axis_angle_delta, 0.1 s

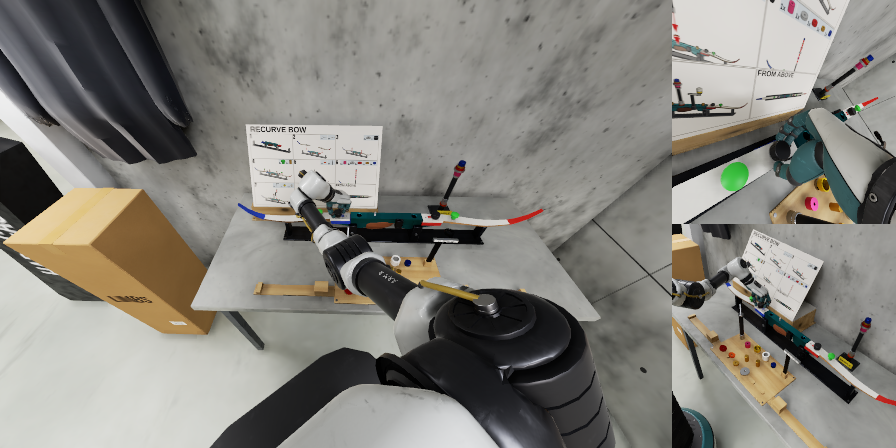R 585 -416 133, 0 -1 -100, 4 -100 1, 30, tips 10 25 124, 25 69 125, 7 72 126, -10 43 56, -22 42 51. Base. Head -34 47. Camera 59 -49 756, 56 -38 -73, -57 -82 0

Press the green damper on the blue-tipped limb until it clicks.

position: 0.0 0.0 0.0; rotation: 1.00 0.03 -0.07 0.1; gripper: 4.1; thumb: 0.4 -0.6 0.0; index: -0.1 0.6 0.0; middle: 0.0 0.3 0.0; ring: 0.0 -0.1 0.4; little: 0.0 -0.1 0.3
base: 0.0 0.0 0.0
